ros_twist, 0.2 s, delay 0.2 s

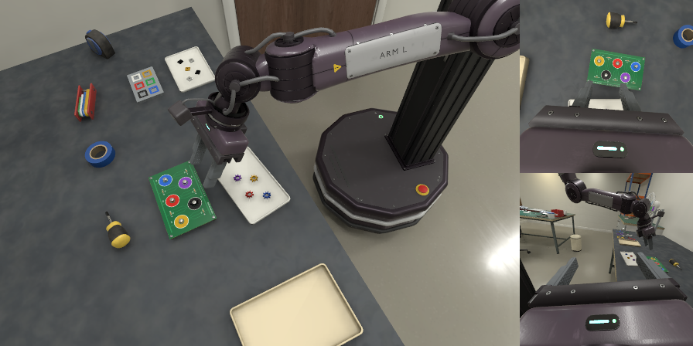R 472 -99 193, -23 97 -7, 95 24 20, 110. L 642 302 107, 48 13 -87, 27 -96 0, 50. Camera 584 669 646, -7 -52 -85, -97 24 -7

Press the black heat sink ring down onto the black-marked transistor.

finished: true
